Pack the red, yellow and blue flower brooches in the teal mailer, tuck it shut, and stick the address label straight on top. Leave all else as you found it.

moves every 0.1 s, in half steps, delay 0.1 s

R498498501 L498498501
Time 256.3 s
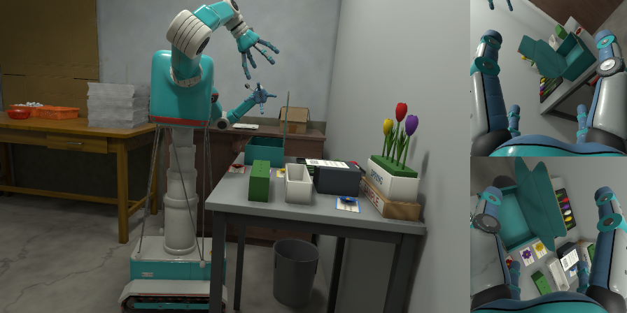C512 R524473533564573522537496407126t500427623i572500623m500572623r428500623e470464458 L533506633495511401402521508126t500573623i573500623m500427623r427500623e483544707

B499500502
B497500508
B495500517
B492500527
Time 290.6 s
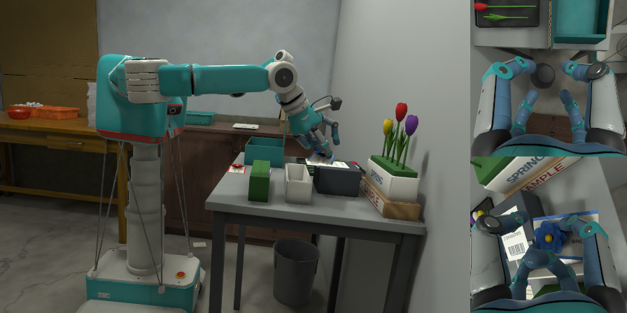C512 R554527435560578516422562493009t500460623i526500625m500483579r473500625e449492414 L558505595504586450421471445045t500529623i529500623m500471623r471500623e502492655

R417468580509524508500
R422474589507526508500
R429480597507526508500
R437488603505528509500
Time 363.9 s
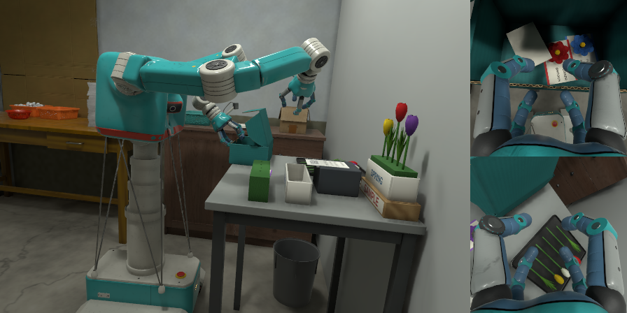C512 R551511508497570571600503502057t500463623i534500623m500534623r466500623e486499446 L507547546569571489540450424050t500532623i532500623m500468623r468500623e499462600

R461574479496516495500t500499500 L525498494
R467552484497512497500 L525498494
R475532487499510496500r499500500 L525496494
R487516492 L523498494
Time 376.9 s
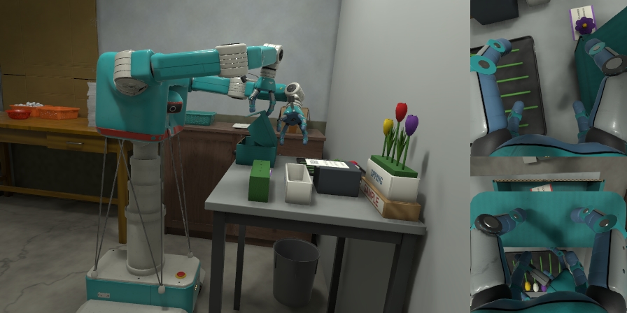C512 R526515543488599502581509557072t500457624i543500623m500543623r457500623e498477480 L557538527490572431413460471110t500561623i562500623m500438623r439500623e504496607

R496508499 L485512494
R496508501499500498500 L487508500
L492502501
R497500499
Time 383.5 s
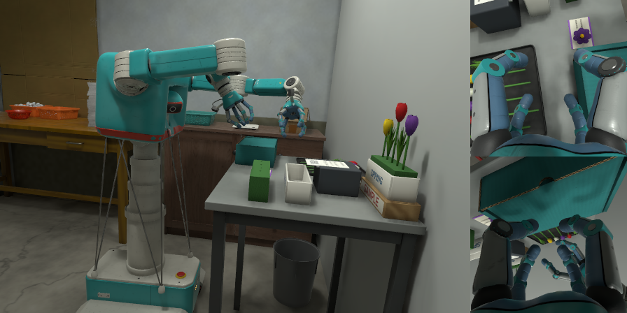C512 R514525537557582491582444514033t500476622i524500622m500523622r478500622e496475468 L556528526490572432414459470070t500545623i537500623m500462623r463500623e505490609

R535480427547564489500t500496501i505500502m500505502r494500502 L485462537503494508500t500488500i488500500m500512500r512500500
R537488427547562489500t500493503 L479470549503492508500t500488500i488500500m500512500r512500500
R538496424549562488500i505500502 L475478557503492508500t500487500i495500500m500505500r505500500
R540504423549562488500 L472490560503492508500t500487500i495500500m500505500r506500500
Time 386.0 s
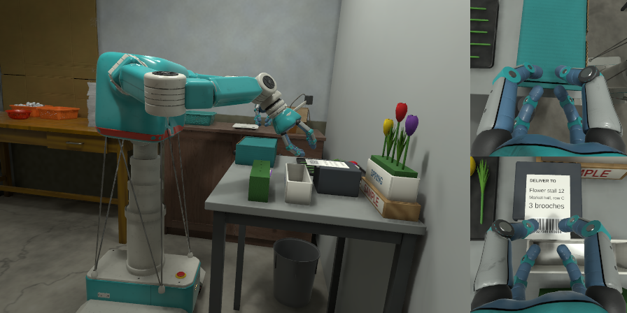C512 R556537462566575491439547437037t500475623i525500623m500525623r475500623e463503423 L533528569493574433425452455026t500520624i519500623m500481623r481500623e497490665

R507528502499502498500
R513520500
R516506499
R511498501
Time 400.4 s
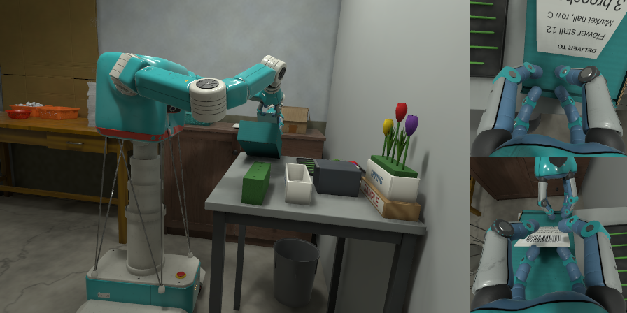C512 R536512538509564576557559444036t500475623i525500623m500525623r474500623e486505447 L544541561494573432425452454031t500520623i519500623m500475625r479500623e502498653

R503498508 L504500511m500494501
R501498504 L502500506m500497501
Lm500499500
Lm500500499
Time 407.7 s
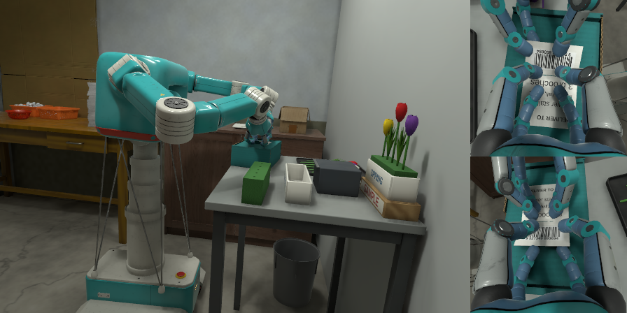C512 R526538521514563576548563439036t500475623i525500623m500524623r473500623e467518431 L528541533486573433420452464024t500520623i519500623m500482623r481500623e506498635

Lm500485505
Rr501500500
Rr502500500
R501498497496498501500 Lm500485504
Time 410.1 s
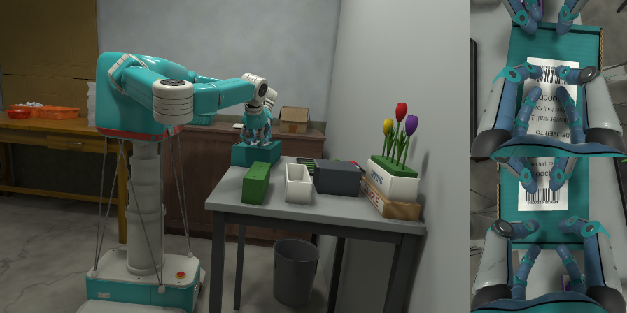C512 R521538505515580558548546425036t500475623i525500623m500524623r475500623e463507424 L526540527486573433420452464028t500520623i519500623m500478624r478500624e507497629

R476526447511498488500 L484514465m500487503
R480532460509500491500 L485514467r497500501
R488538477506500494500 L485514469m500488504
R497542491 L487512473m500489504r498500501
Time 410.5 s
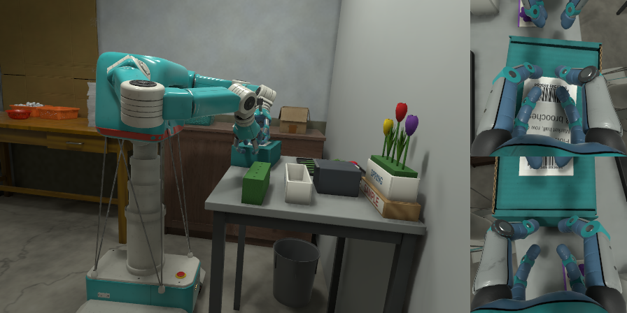C512 R517545497520575564552547429036t500475623i525500623m500524623r475500623e450509417 L524540521486573433420452464029t500520623i519500623m500477623r477500624e507497624

R500542500 L492498484m500490504r499500501
R502534506 L497484497
R502520512 L499472503m500492503r503500499
R503506514 L500468506m500498500r504500498
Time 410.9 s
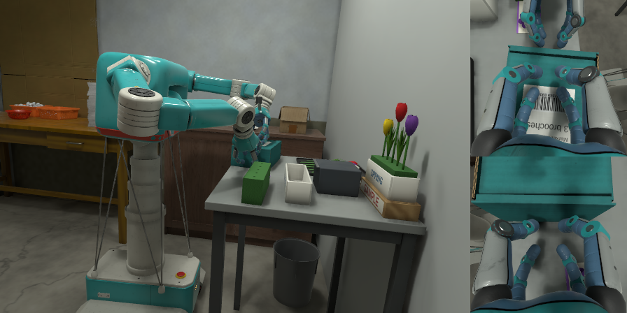C512 R517552498520574564552547429036t500475623i525500623m500524623r475500623e450514418 L524537519485573434420452464037t500520623i519500623m500469627r476500625e507495623

R501498510 L499476504m500508497
Lm500510496
Lm500509497r501500500
hold
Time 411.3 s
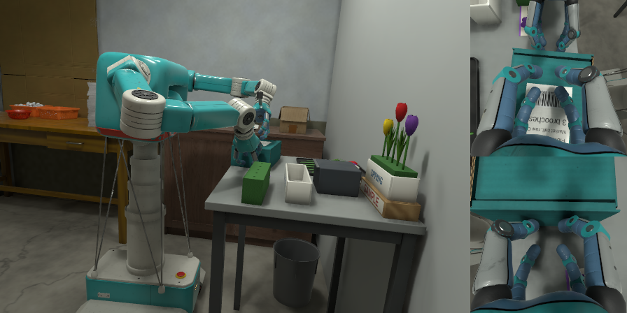C512 R518552499520574564552547429036t500475623i525500623m500524623r475500623e451514419 L524535520485573434420451465029t500520623i519500623m500478624r480500623e507494623

L498496501t500504500i505500500m500499499r497500500
R503498508500498500500 L501486510t500512500i513500500m500489500r488500500
R507498515 L506474523t500516500i517500500m500484500r484500500
R513498519500496500500 L510466537
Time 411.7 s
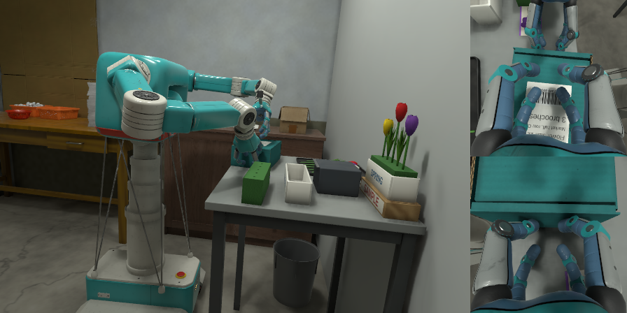C512 R519553500519574564552547429036t500475623i525500623m500524623r475500623e453515420 L524532522485573434420451465045t500530624i529500623m500471623r471500623e507493626

R515496518500494500500 L511462545
R515496518500494500500 L510468556
R515498518500494500500 L510474566e494484559
R516498518500492500500 L509478571
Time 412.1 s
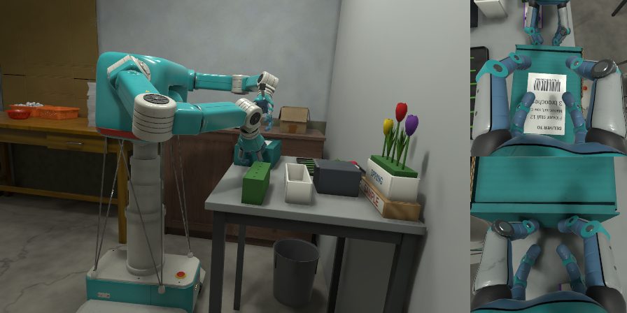C512 R522552504516574565556547432036t500475623i525500623m500524623r475500623e458517424 L527526535485573434420452465059t500536624i537500623m500464623r464500623e507489636

R516498518500492500500 L508480569
R514498516500494500500 L508482569
R511496513 L509482571
R503492495 L509482571
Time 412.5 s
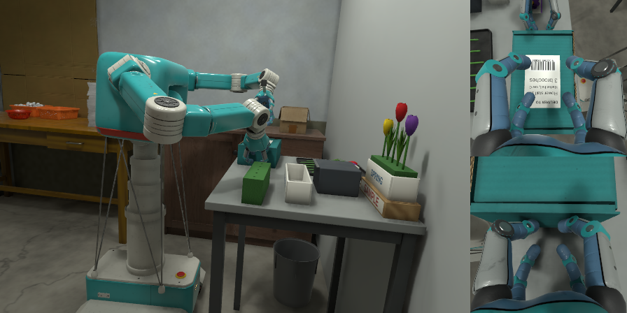C512 R526552508513574566558548434036t500475623i524500623m500524623r475500623e462518427 L530522550485573433420452465060t500536624i537500623m500463623r464500623e504488649

R496486474498504501500 L509482571
R494482470497514505500 L508480569
R496482476497522509500 L508480567
R497482478494526513500 L508484561
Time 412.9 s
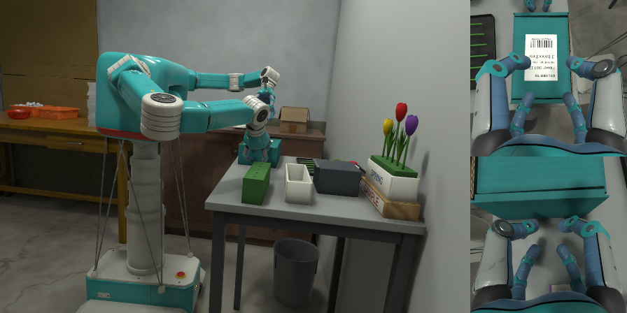C512 R525550502516576563550549428036t500475623i525500623m500524623r475500623e460514424 L532518565485573434420452465060t500536624i537500623m500463623r464500623e499487660

R499480477494530515500 L506488551
R501480477494532515500 L504488537
R500482475492532513500 L503492527
R499484477492532515500 L501494515
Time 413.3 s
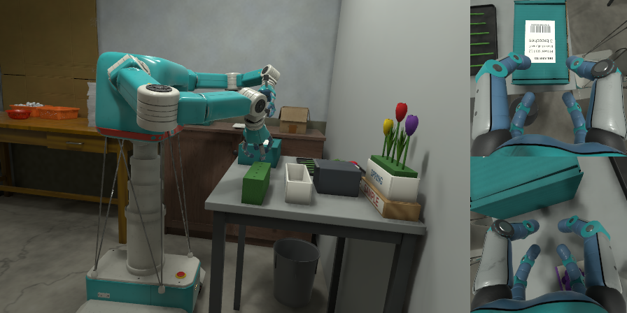C512 R525546497521581554527549417036t500475623i525500623m500524623r475500623e459509422 L533516574485573434420452465060t500536624i537500623m500463623r464500623e496487666

R499484477494532515500 L499496504
R499486477494530513500
R500490475494530513500
R500494475494532515500
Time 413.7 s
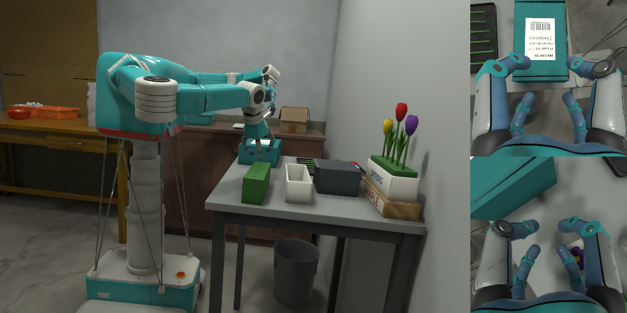C512 R525544492524586545501546411036t500475623i524500623m500524623r475500623e458505420 L533516575485573434420452465060t500536624i537500623m500463623r464500623e496487666

R498496475492532515500
R498498475492532515500
R497500473494532515500
R497502473494532513500e499484496
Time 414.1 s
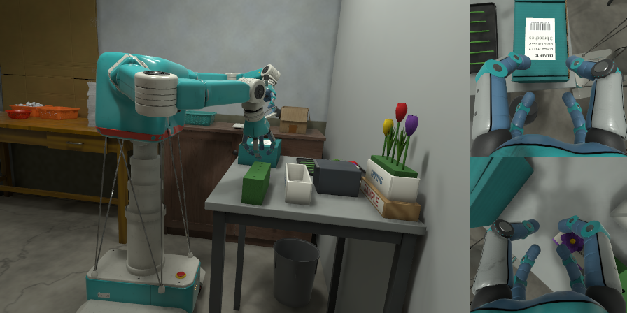C512 R525544486523591535474540412036t500475623i525500623m500524623r475500623e458502420 L533516575485573434420452465060t500536624i537500623m500463623r464500623e496487666

R497504473494530513500
R497504473494530515500
R499502473492530515500
R499502477494528513500
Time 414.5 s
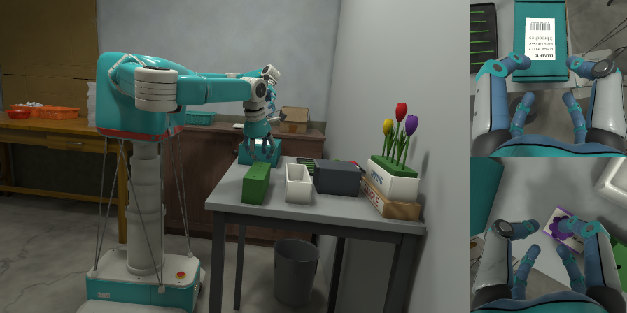C512 R525546479520595525450532420036t500475623i524500623m500524623r475500623e459500420 L533516575485573434420452465060t500536624i537500623m500463623r464500623e496487666

R498502482495524510500
R497502486496516508500
R499500490497510505500
R499498496499506503500
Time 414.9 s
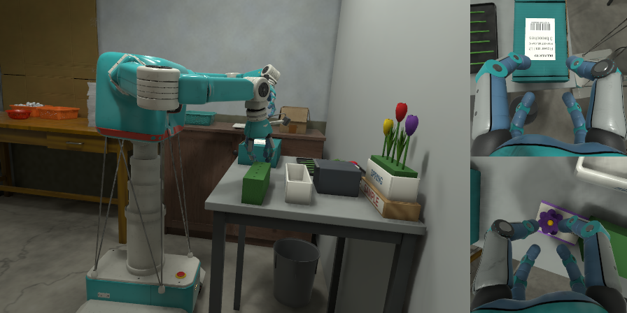C512 R525547476517596520438526426036t500475623i524500623m500524623r475500623e460499420 L533516575485573434420452465060t500536624i537500623m500463623r464500623e496487666

hold
hold
hold
hold
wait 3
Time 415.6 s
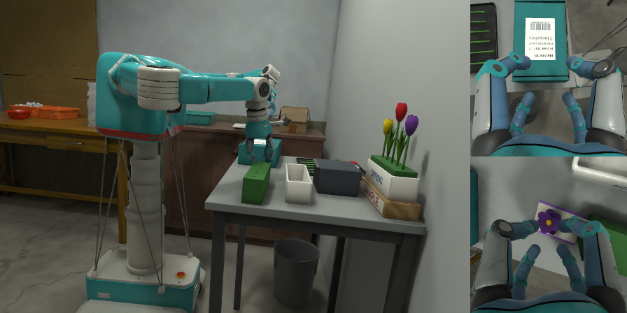C512 R525547476517597520437526427036t500475623i525500623m500524623r475500623e460499420 L533516575485573434420452465060t500536624i537500623m500463623r464500623e496487666

Rt500485500i509500500m500494501r490500501
Rm500487494
Ri510500500m500486494r490500500
Ri510500500m500487494r491500500
R498496501m500488493
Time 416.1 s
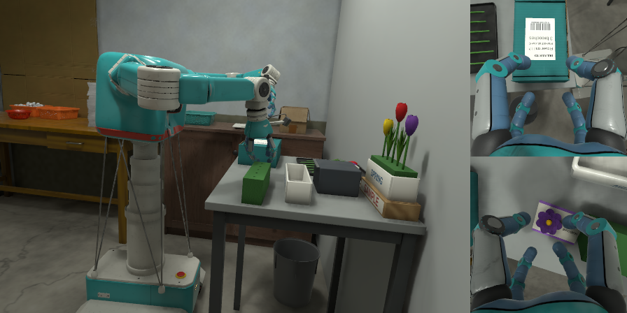C512 R525547476517597520437526427038t500461623i534500623m500513618r466500623e460499420 L533516575485573434420452465060t500536624i537500623m500463623r464500623e496487666

Rm500488492
Rm500489492
Rm500489491
Rm500490490
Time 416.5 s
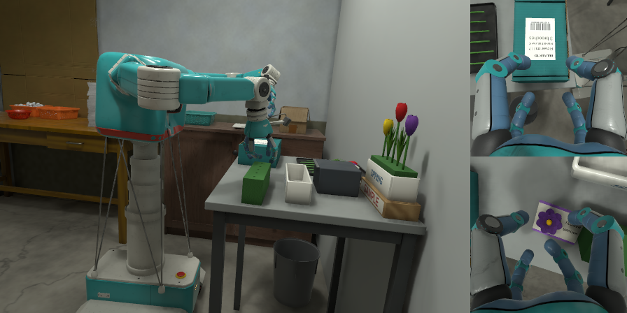C512 R525547476517597520437526427026t500460623i539500623m500499610r461500623e460499420 L533516575485573434420452465060t500536624i537500623m500463623r464500623e496487666

Rm500491490
Rm500491490
Rm500492489
R498500501m500493489
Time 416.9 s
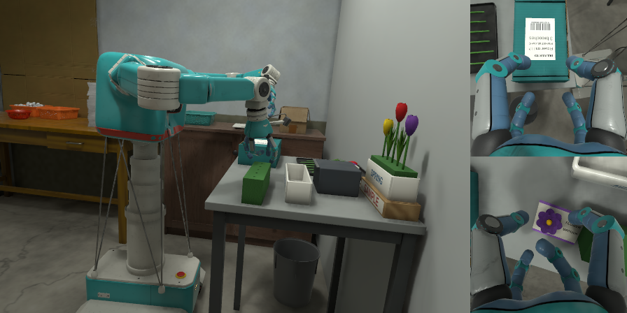C512 R525547476517597520437526427015t500460623i540500623m500488599r461500623e460499420 L533516575485573434420452465060t500536624i537500623m500463623r464500623e496487666

R497514503m500494490
R498528507m500497491
R500530506m500498493
R499524504m500500494
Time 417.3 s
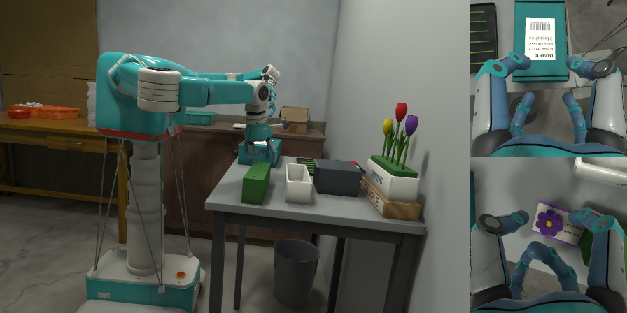C512 R525551477517597520437526427008t500460623i540500623m500482587r461500623e460502421 L533516575485573434420452465060t500536624i537500623m500463623r464500623e496487666

R499520503m500500495
R499520503m500501495
R501520502
R501518504
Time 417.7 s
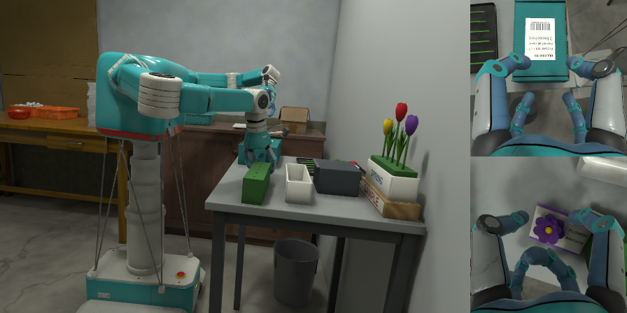C512 R525556478517597520437526427009t500460623i540500623m500483580r461500623e460504421 L533516575485573434420452465060t500536624i537500623m500463623r464500623e496487666

R499518504
R499516503
R500508500
R500502500
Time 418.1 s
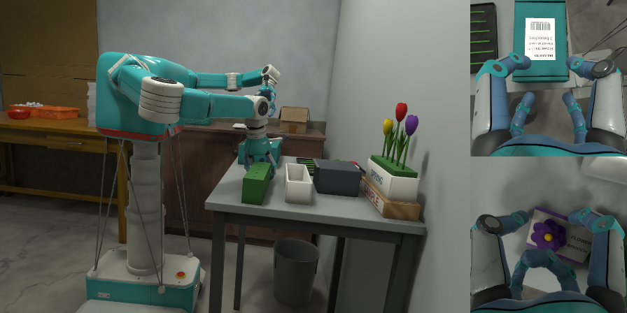C512 R526560478517597520437526427009t500460623i540500623m500483579r460500623e461506422 L533516575485573434420452465060t500536624i537500623m500463623r464500623e496487666

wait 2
Ri493500501
Ri494500502r509500501
Ri494500502r506500502
Ri494500502r506500502
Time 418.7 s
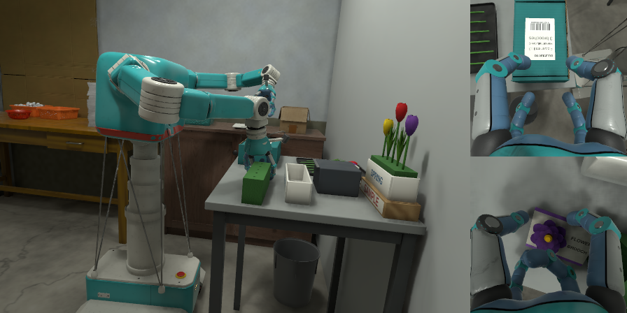C512 R526560478517597520437526427009t500460623i537500625m500483579r463500624e461506422 L533516575485573434420452465060t500536624i537500623m500463623r464500623e496487666

Ri494500502r504500501
Ri493500501
Ri492500501r504500500
Ri494500500
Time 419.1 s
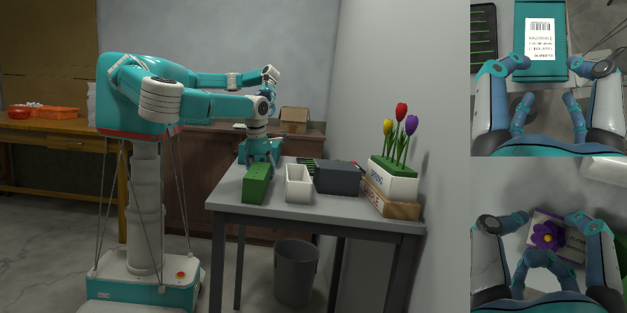C512 R526560478518596519437526427009t500460623i534500627m500483579r466500625e461506422 L533516575485573434420452465060t500536624i537500623m500463623r464500623e496487666

hold
Rr502500500
Rr504500500
hold
Rr505500500
R496502501r505500501
R496498501
hold
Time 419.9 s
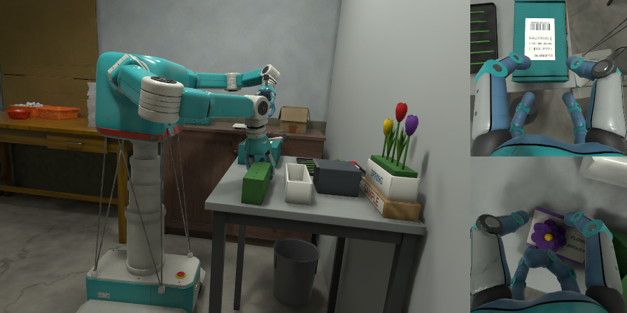C512 R526559478518597519437526427009t500460623i534500627m500483579r468500626e461506422 L533516575485573434420452465060t500536624i537500623m500463623r464500623e496487666

Ri494500499
Ri494501500
Ri494501500r504500501
Ri494501500
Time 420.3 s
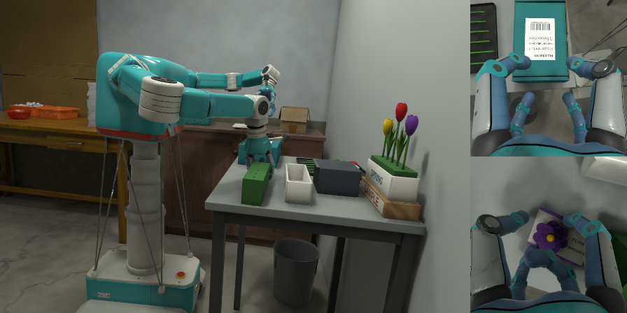C512 R526559478517597520437526427009t500460623i532500627m500483579r469500626e461506422 L533516575485573434420452465060t500536624i537500623m500463623r464500623e496487666

Ri494501500
Ri494502500r503500500
Ri494502500r502500500
R498500501i494502500r502499500
R500500513i495502500r502499500
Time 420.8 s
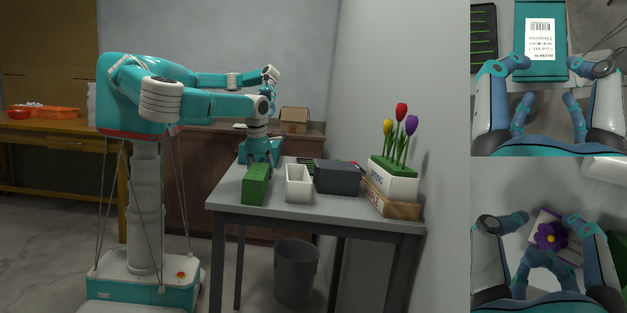C512 R526559478517597520437526427009t500460623i531500628m500483579r469500628e461506422 L533516575485573434420452465060t500536624i537500623m500463623r464500623e496487666

R502500525i495503500r502499501
R505502534500496500500i497503500r501499501
R504502539500494500500i497503500r501499501
R506502542500492500500i497504500r499499501
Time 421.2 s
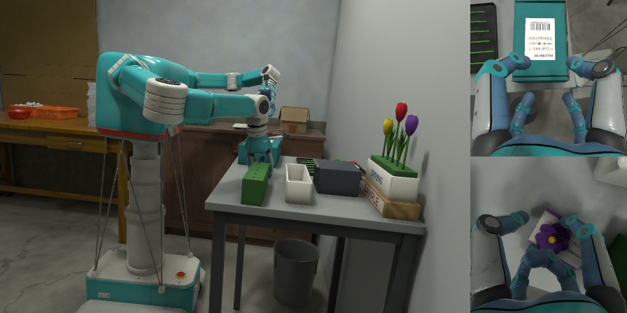C512 R527559484517597520438526426009t500460623i530500629m500483579r471500628e465507425 L533516575485573434420452465060t500536624i537500623m500463623r464500623e496487666

R506502544500488500500i496504500r497498501
R507502546500486500500i496504500r496498501
R505502547500486500500i497505500r496498501
R504502543500488500500i499505500r496498501
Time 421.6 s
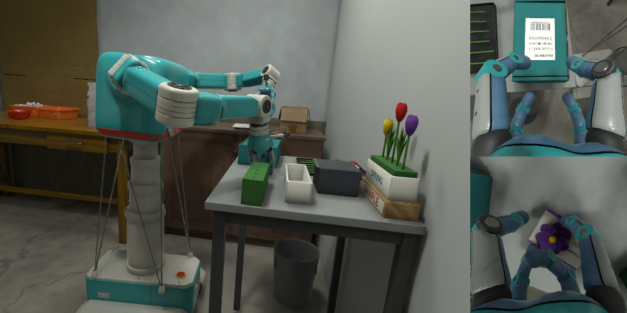C512 R529559493515597521445526421009t500460623i529500630m500483579r470500629e471509430 L533516575485573434420452465060t500536624i537500623m500463623r464500623e496487666

R504502537500490500500i500506501r496498501
R503502522
hold
Ri498500500r501500500
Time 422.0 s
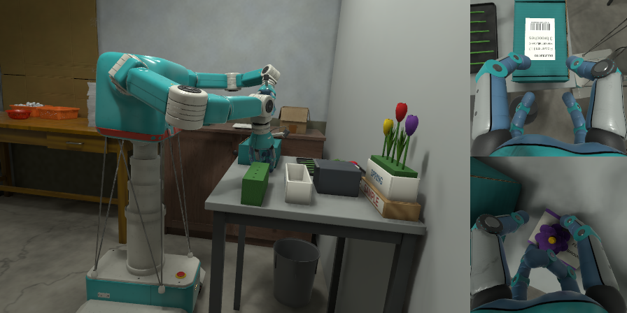C512 R530559499514597522449526418009t500460623i528500630m500483579r468500630e474510433 L533516575485573434420452465060t500536624i537500623m500463623r464500623e496487666

Ri497500500r503500500
Ri509500499r495500499
Ri506500499r494500498
Ri506500499
R498502501i506500499r494500498
